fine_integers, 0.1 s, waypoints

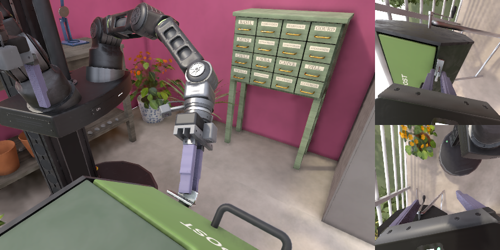R 253 -387 994, 0 0 -100, 0 100 0, 110. L 611 -358 870, 13 -79 -60, 22 61 -76, 20. Camera 719 -672 1220, -28 81 -52, 95 32 -1
25345,-38718,99416,8,-31395,-37,11000,61130,-35827,86951,2075,26169,-12799,1972

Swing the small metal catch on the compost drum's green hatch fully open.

25300,-38706,99433,11,-31408,-16,11000,61162,-35233,87388,2029,26075,-12914,6420
